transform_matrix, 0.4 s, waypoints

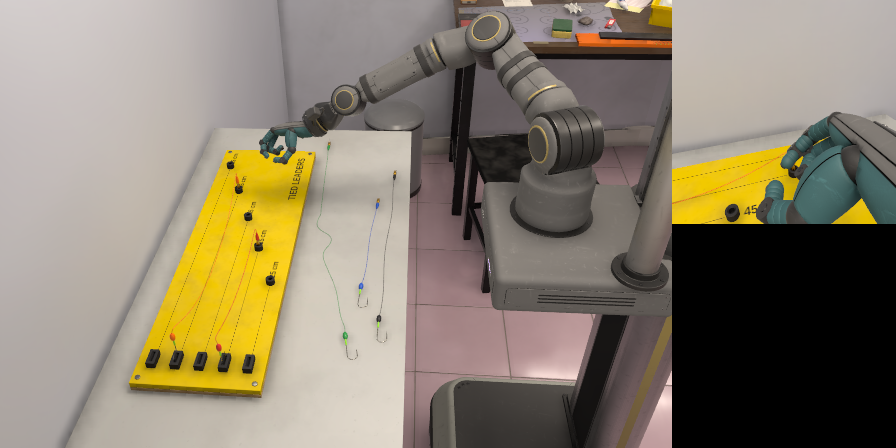R 625 -176 136, 42 59 -69, 81 -58 0, 8, tips 15 25 91, 15 54 91, 5 37 62. Base. Camera 333 1019 935, 10 -77 -63, -99 -10 -4
matrix: 0.400 0.812 0.424 0.625 0.562 -0.583 0.586 -0.176 0.724 0.004 -0.690 0.136; gripper: 0.008; thumb: 0.015 0.025 0.091; index: 0.015 0.054 0.091; middle: 0.005 0.037 0.062
base: 0.000 0.000 0.000

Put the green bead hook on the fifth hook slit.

matrix: 0.250 0.932 0.261 0.552 0.655 -0.361 0.664 -0.043 0.713 0.005 -0.701 0.146; middle: 0.006 0.036 0.062
